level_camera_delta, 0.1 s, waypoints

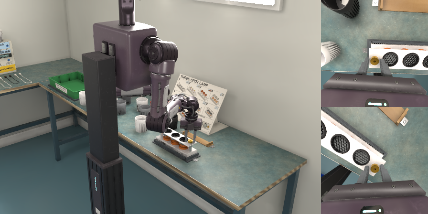R 162 908 1660, -1 100 -1, 99 1 -15, 33. L 10 907 1835, 0 100 0, 62 0 -79, 33. Base. Camera 1018, 0 40 92, 100 0 0

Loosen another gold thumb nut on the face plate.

R501500501500581500484 L500500501500581500484 B500500500
